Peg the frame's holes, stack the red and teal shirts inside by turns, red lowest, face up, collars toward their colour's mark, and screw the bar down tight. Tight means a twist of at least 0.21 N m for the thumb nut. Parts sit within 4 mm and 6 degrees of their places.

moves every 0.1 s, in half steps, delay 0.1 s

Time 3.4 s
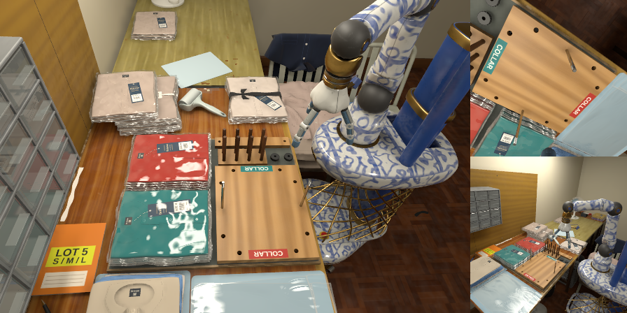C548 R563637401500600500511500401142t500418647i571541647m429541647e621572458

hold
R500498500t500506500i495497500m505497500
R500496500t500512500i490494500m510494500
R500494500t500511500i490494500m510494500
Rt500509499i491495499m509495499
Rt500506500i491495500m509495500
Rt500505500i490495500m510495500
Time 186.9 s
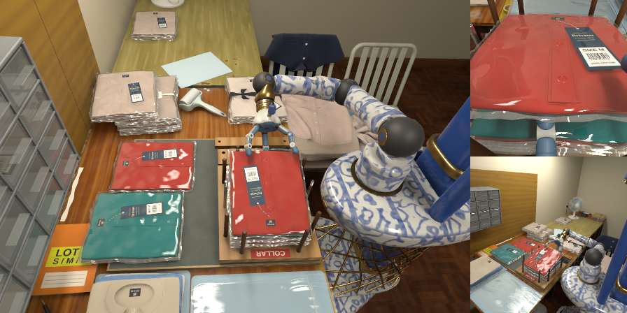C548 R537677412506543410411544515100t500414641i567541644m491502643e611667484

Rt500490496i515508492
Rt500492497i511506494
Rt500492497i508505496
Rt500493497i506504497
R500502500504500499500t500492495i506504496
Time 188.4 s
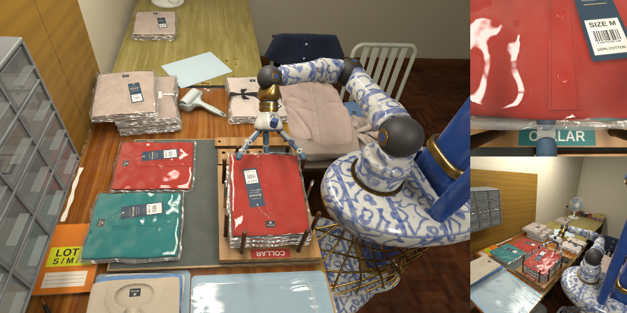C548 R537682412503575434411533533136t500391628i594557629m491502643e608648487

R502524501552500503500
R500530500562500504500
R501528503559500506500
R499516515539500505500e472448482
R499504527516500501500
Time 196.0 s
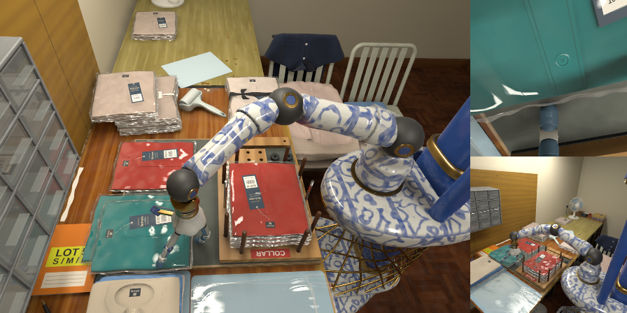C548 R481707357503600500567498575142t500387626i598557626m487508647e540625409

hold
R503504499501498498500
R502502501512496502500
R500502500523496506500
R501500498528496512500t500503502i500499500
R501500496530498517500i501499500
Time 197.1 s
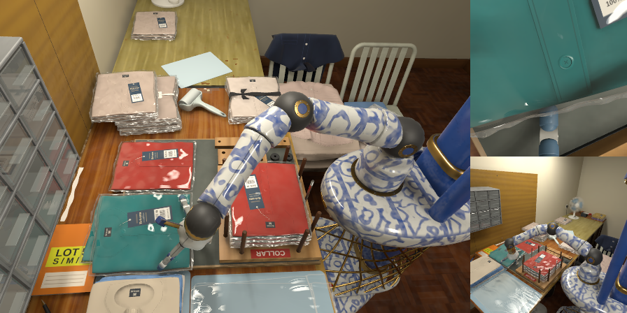C548 R480705357479592533566488574142t500390627i599557626m487508647e542618395

R482502515517474512500t500504503
R478504520515470512500t500501502
R478504520515470512500t500499502
R482500515518474515500t500498501i502501498
R485496512523480519500
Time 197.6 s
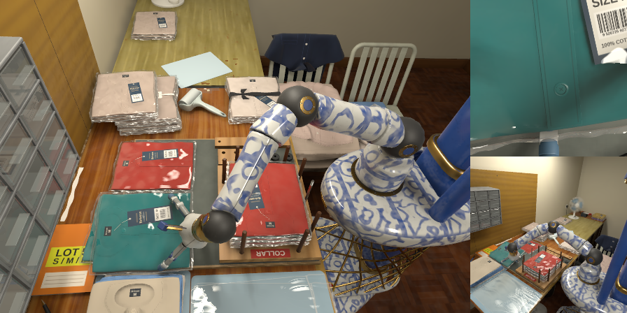C548 R475704360460584537550487586141t500390628i596555628m487508647e543614395

R490492505529484521500t500505504e503502472
R493490502529488521500t500504503
R497494503519494513500t500502501
Rt500501500
Rt500502500m501499499
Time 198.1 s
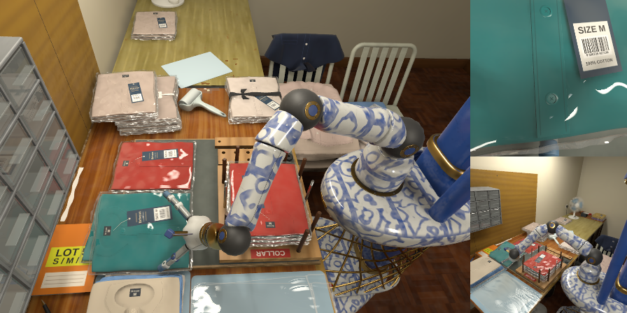C548 R472702362441567544541478588142t500387626i596556628m486508647e545612390

Rt500504502m502498499
R499500502503500499500t500506503m502498498
R499492504487496500500t500506504
R499482508470494500500
R499472510464494500500t500496498m499501501
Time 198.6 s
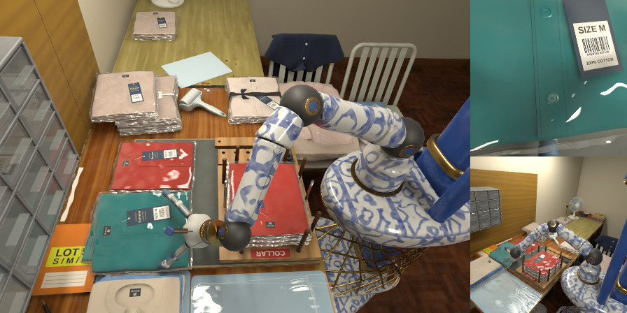C548 R472701362440570539540484590139t500393629i596556628m487507645e545611392

R497474508462494500500t500493497m498503503
R497474508462494500500t500494497m498504504
R497474508462494500500
R497474508460492501500t500501500m501501500
R497470508461494508500m504498497e521482573
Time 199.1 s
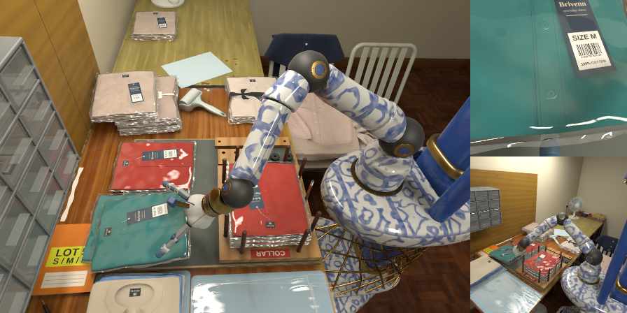C548 R471694363438578508535518592142t500386626i596556628m484511649e550600410

R496464507474496525500t500502501m504496496e519486551
R495462502489498538500t500501500m503495496e512492527
R499474497497498528500m502495496
Rm500496497
Rm499499499
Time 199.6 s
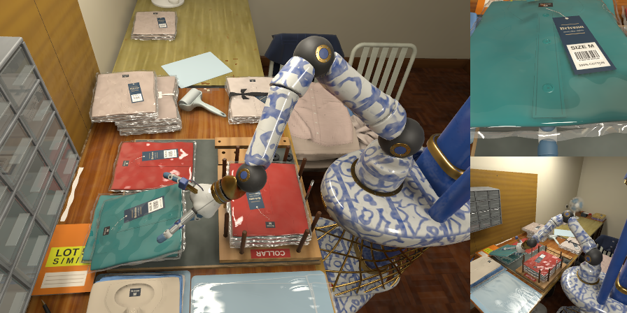C548 R471686364423564495525538589141t500388626i596556628m488506645e554597421

Rm498502502
Rt500501501i498499502m496503501
R500500500t500512510i488493511m494504499
Rt500525518i482490514m493503498
Rt500521515i481489514m496501497
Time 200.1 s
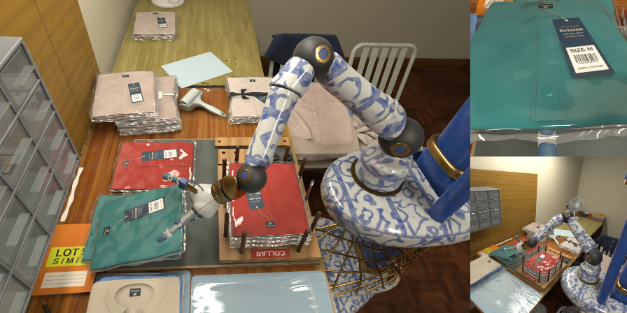C548 R470686364423563495525538589136t500395632i591552633m482508645e554597422

Rt500528514i480488512m499500499
Rt500530511i479488510m506496500
Rt500525508i479488508m509494501
Rt500517503i478488506m509495502
Rt500511500i483490503m510494499
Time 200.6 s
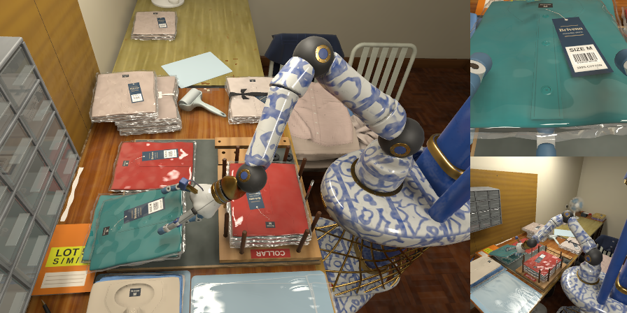C548 R470686364423563495525538589083t500437653i560534651m484506645e554597422

Rt500510499i487493501m508496498
Rt500511498i491495499m504499496
Rt500512497i493496499m495504498
Rt500513496i494496498m492506499
Rt500511496i494496498m491505499
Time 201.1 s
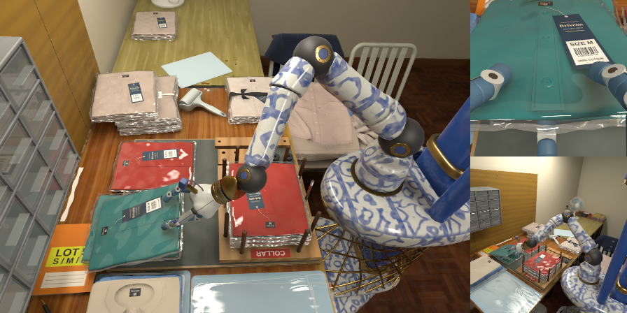C548 R470686364423563495525538589054t500456650i541524652m488504643e554597422

R498492499498500506500t500506497i494496497m490505499
R492478499498500518500i494497497m492503500
R492472499499500523500i494497497m497500502
R494482500m505495503
Ri498499499m508494502
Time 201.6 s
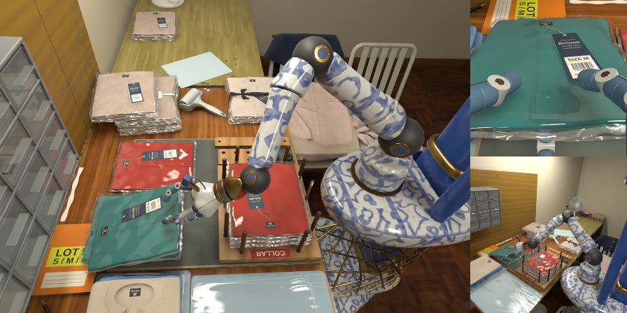C548 R469682363416554494520542589050t500464646i532519647m476510644e553598423

R500500500m509495501
Rm512495499
Rt500504500i497498500m511499500
Rm519494490
Rm520494488
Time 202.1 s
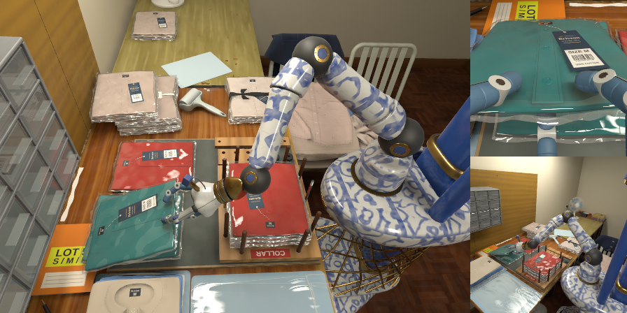C548 R469682363416554494520542589039t500465646i530518647m488504646e553598423

Ri498499500m519493487
Rt500502500i495499499m518493486
Rt500503501i492500499m518492487
Rt500504501i489501498
Rt500505500i487502497
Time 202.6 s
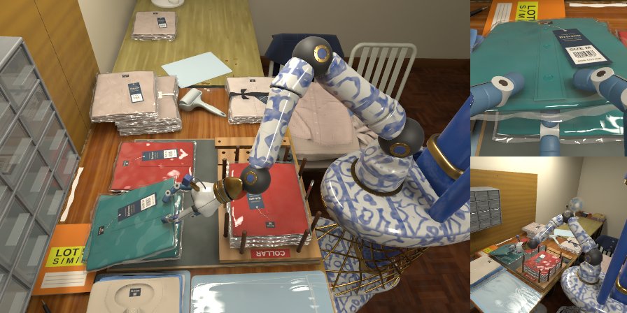C548 R469682363416554494520542589032t500467647i531515647m496504643e553598423

Rt500505499i485502497
Rt500505497i484501496
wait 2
Rt500500501i499499500
R500488500501500498500t500499501i498498500
R499448502501500490500i497498499
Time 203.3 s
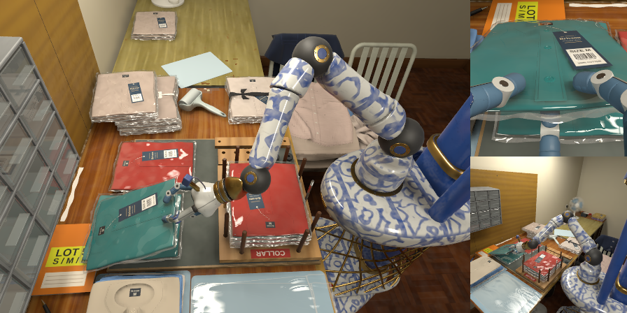C548 R469682363416554494520542589032t500468646i529517647m495504643e553598423

R501408503503500480500t500502500i492500498
R504390501502500475500t500503499i489502497e565420482
R503386499502500475500t500505499i485504497e556440490
R501388498502500475500e541462497
R503388499501502477500e524480504
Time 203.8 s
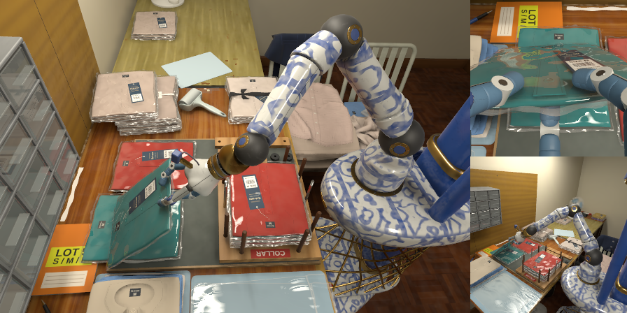C548 R469659364425566495527537589031t500467647i531515647m498503641e566582419

R508388501501504477500t500502499i495502500
R516386503501506477500t500502498i492502499
R524386504501508479500t500503498i489503498
R531386509500514481500t500504498i485504497
R542390512500524481500t500505498i482505495
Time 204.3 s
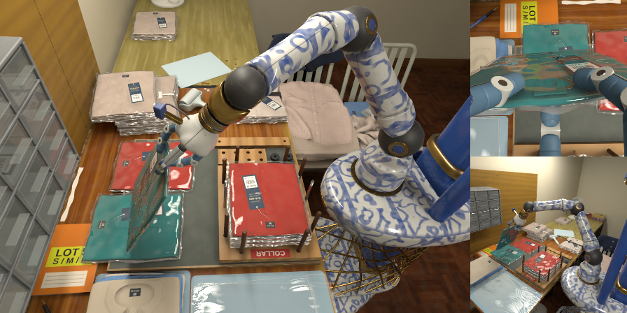C548 R472631364439579498536530588032t500467647i532515647m498503641e571577418

R556400515500536483500t500506499i480506494
R576426520499552489500
R591456525500566494500
R597480527502574494500
R596494529501576496500
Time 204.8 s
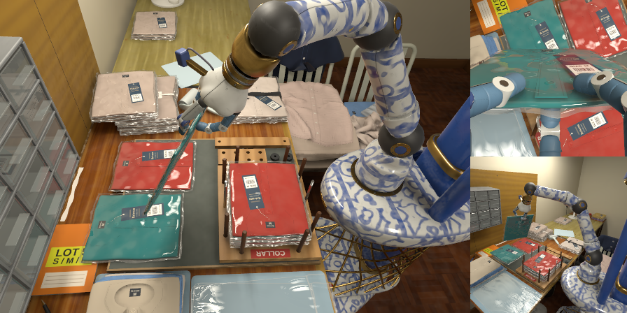C548 R490605369453587516571526566031t500468647i528518647m496504642e580570409

R596500529501576498500
R596502529501576498500
R596502529501578496500
R596502529501578496500
R596500529501576498500
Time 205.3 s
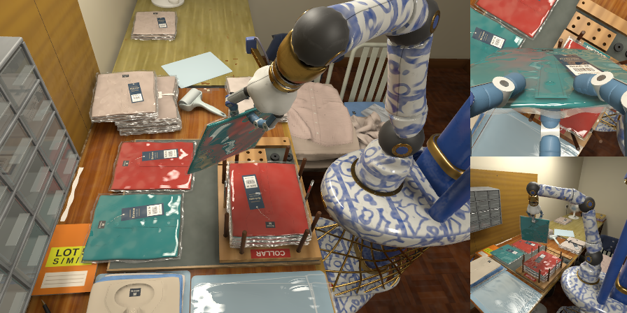C548 R517604376475588540597525505031t500468647i527518646m496504642e592564404

R586500527503570499500
R551500518503544499500
hold
R501502504
hold
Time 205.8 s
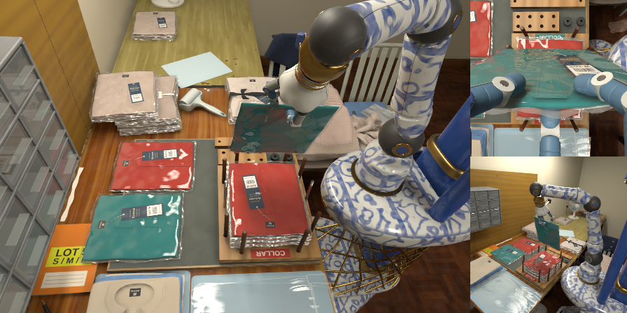C548 R535604380496588546589525461031t500468647i527518646m496504642e599562402

R499510502501500498500
R496550507501498496500
R492586512502496494500e496500511
R494596517e500500513
R498586525e505500510
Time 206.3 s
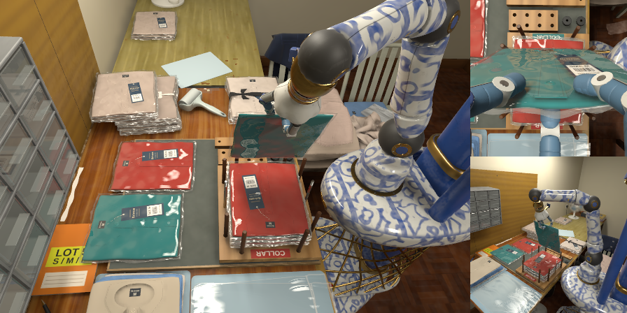C548 R534615382498588548590522462031t500468647i527518646m496504642e598562403

R499564534504500501500
R498544531510500501500
R501540492518500502500
R504544446525498502500
R505550424528498503500
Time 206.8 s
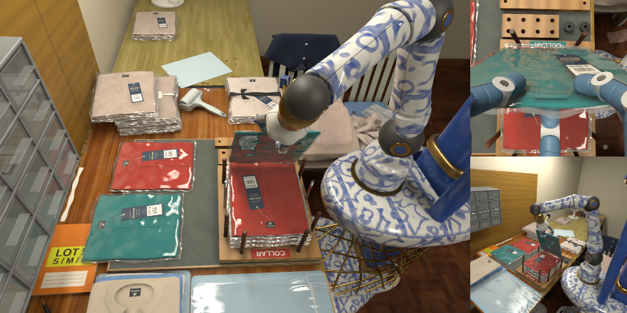C548 R534632387498584554590525464031t500468647i527518646m496504642e595563404

R506558422528500503500
R506566426528500503500
R505574430529500502500e434560408
R506580439527500501500e460558395
R508582446527500503500e479558394
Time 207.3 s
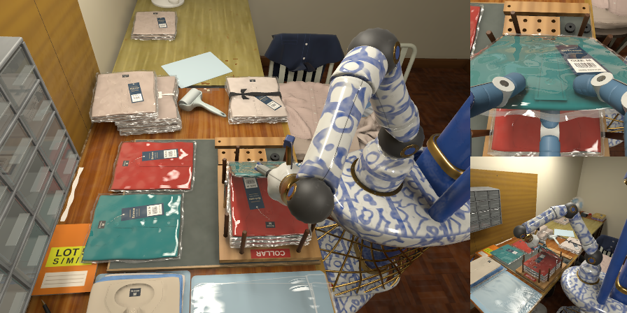C548 R535649367496566575589536473031t500468647i527518646m495504643e571578387

R506580458524500504500e490560401
R502576469522500503500e498558415
R501570479520498503500e498558427
R503562484516498501500e499552441
R503536492e503528467
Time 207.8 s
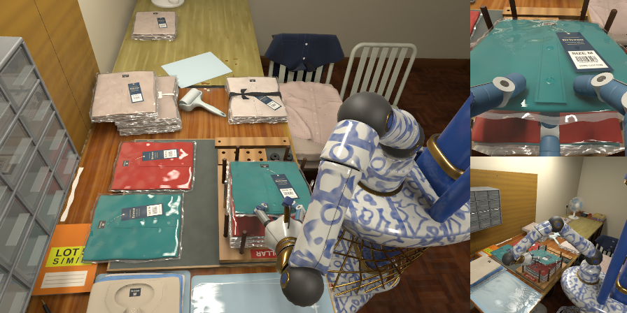C548 R535668357496547588589542481031t500468647i527518646m494505644e567595361

R501510498501500503500e503506492
hold
hold
Rt500487500i513507500m501500500
Rt500469501i520512502
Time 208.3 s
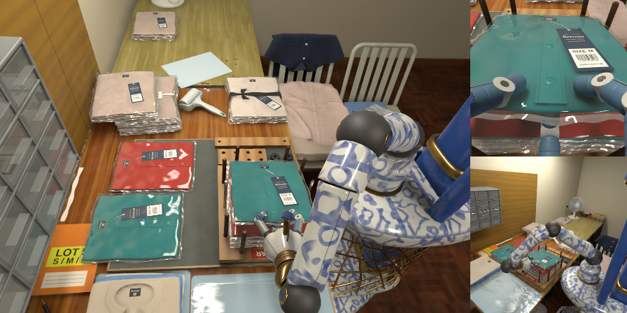C548 R536674356496541591588544484032t500469646i527518646m494505644e567599357

Rt500475502i520512502
Rt500474498i521512499m500499500
Rt500470493i521512497
Rt500472492i521512495
Rt500480493i521512493
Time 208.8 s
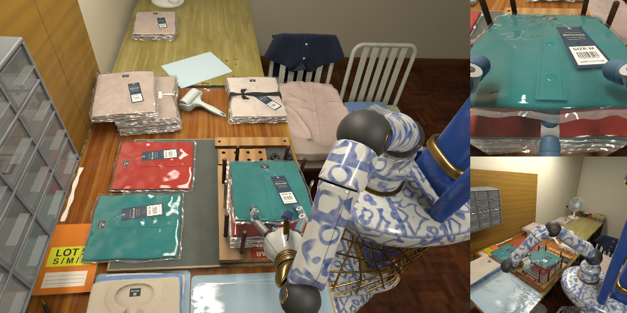C548 R536674356495542591588544484079t500430646i554534647m494505645e567599357

Rt500487495i520512491
Rt500490497i516509492
Rt500492497i512507493
Rt500492496i509505495
Rt500492495i507504496
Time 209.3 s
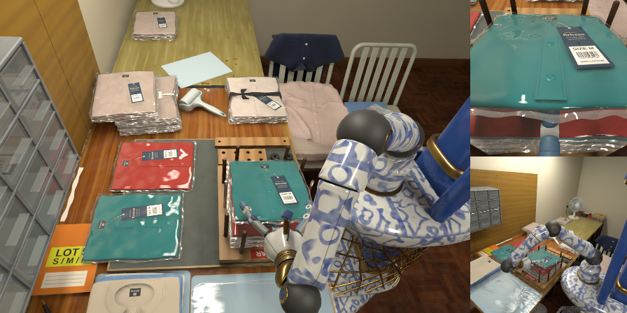C548 R536674356495542591588544484118t500404637i582550636m493505645e567599357

R500502500496500499500t500493496i506503496
R499514502477500499500t500494497i506503496
R499526502458500500500t500495497i506503496
R501530503448502499500t500495496i506503496
R500530500449502500500t500494495i505503496
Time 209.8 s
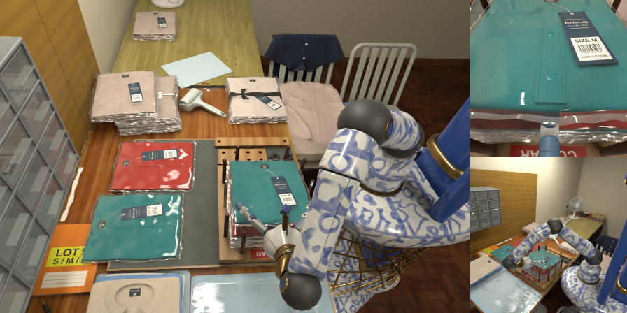C548 R536678356495556583588541477131t500393631i590555632m493505645e567594362

R500518500468502500500t500497497
Rt500500499
hold
R500500500498500499500t500502501
hold
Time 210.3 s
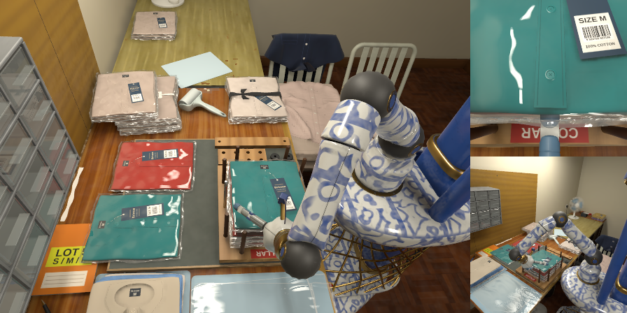C548 R536682355496574567588534468137t500389627i595557628m493505645e568587370

hold
R499502502477500499500
R499508502454500497500
R498508506446500496500
R498508499448500497500
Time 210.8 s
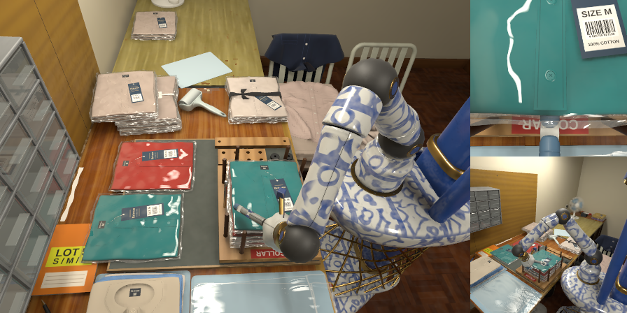C548 R536683355496582558588529464136t500391628i595557628m493505645e570582378

R498504487465500498500
R500500475484500499500
R503498467492500497500
R503490473492500499500
R503470491487500500500i501500499
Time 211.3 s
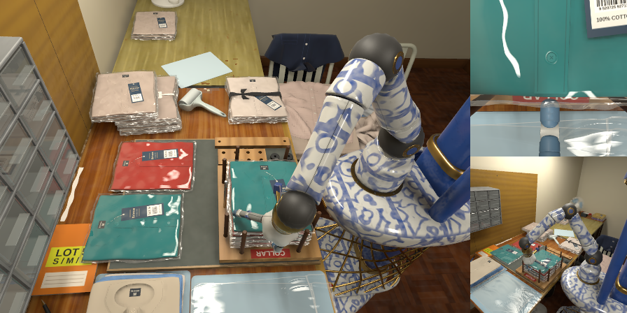C548 R535685351498596529589515457136t500391628i595557628m494505645e573577386

R504454508485500499500t500499499i502500499
R503446516484500499500i502499499
R502448513484500499500t500498498i502499499
R502468507490500499500
hold
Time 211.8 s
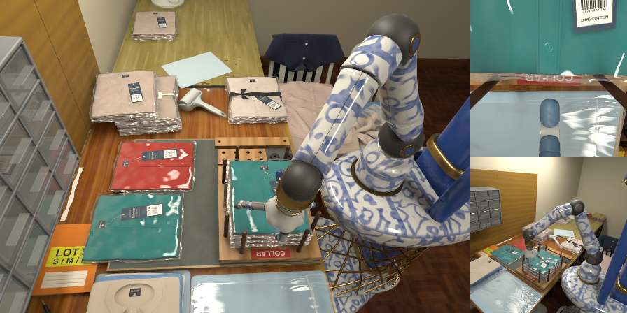C548 R536674350498599515589509455138t500389627i597557627m494505644e582570394

hold
hold
Rm490505502
Rm489505500
Rm489505501
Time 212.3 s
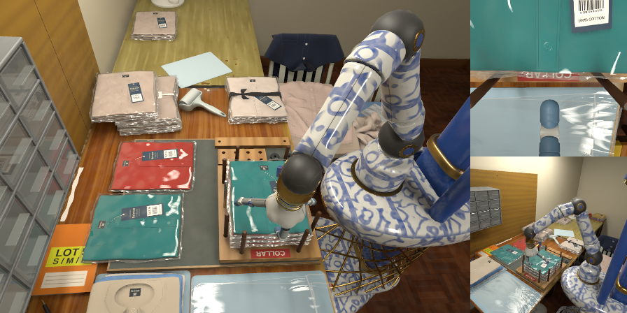C548 R536673350498599514589508455141t500388626i597556627m490507645e583569395

Rm488506501
Rm486508502
Rm487507501
hold
hold
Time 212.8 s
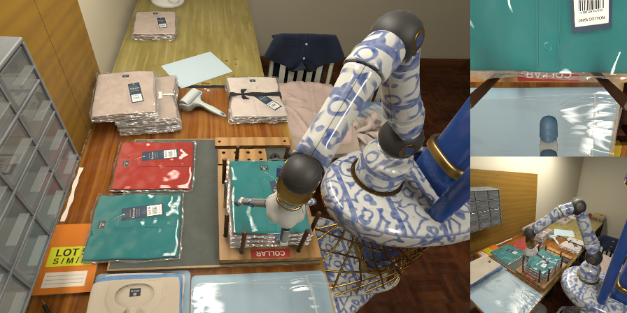C548 R536673350498599514589508455142t500388626i597556627m472516647e582569395

hold
hold
R480464497504492499500
R456434493508480501500
R424452489514466503500
R396486483518454504500
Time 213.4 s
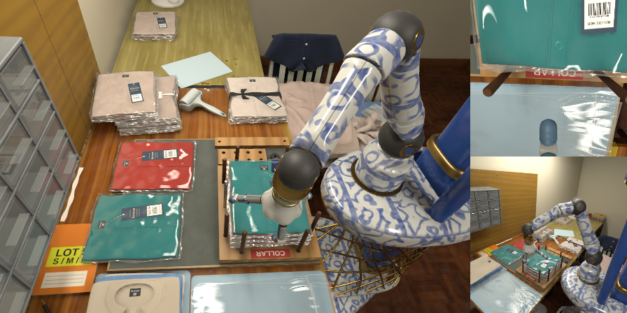C548 R533667350498599516591509459142t500388626i597556627m469518647e582570395

R381502478521446507500
R380504480520444511500
R382504481518446515500
R381504482518446517500
R382502481517444518500
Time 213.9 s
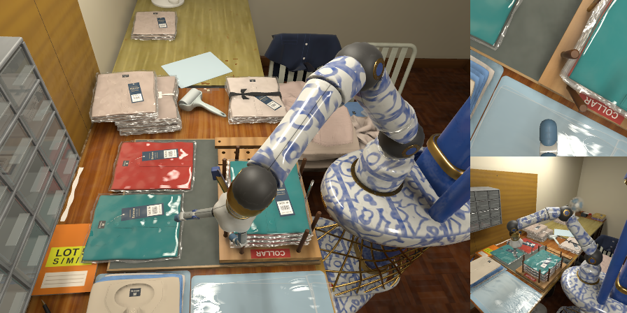C548 R501664346480594529598517510142t500388626i598556627m469518647e565584386

R380502480514444520500
R379502482512444521500
R381502482511444523500
R381502482509444524500
R381504482507444523500
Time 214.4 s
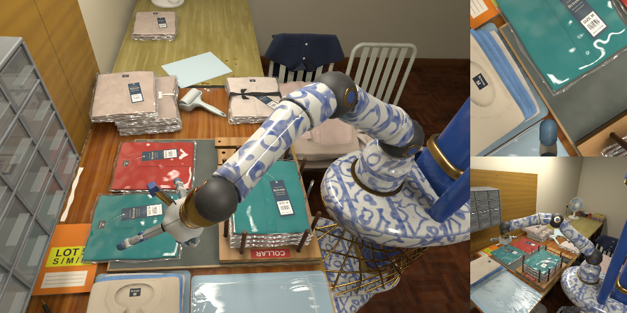C548 R468664341452585524576526559142t500388626i598556627m469518647e555596382

R383508483504444525500
R389518485500448523500
R415544490500460519500
R446564492497474514500
R474546495
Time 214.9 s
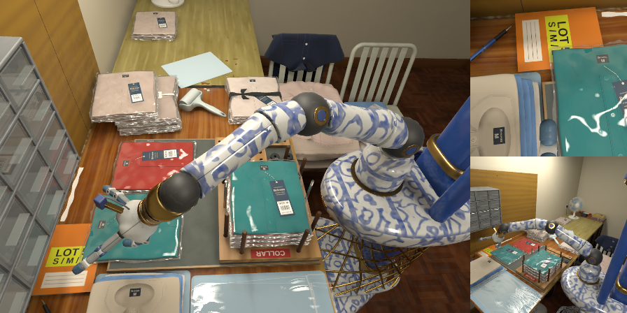C548 R438669337433574500536533587142t500388626i598556627m469518647e546612384

R492518499499496504500
hold
hold
R520528498
R540556499
